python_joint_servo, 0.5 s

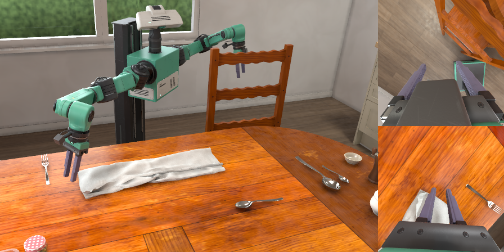R joints 64 95 -43 22 -121 89 26, 152 -767 821, -14 -23 -96, -98 19 10, 26. L joints 104 83 -75 124 100 -108 42, 404 329 917, 17 5 -99, 0 -100 -5, 80. Torso joints 571. Camera 937 -1568 1552, -36 82 -45, 91 42 4
right.servo_j([1.121, 1.664, -0.753, 0.389, -2.104, 1.558, 0.446])
right.gripper.move(0.026)
left.servo_j([1.818, 1.440, -1.304, 2.159, 1.742, -1.881, 0.736])
left.gripper.move(0.080)
torso.move(0.571)

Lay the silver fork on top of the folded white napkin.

right.servo_j([1.351, 1.876, -1.210, 0.380, -1.761, 1.598, -0.340])
left.servo_j([1.817, 1.438, -1.304, 2.157, 1.741, -1.881, 0.736])
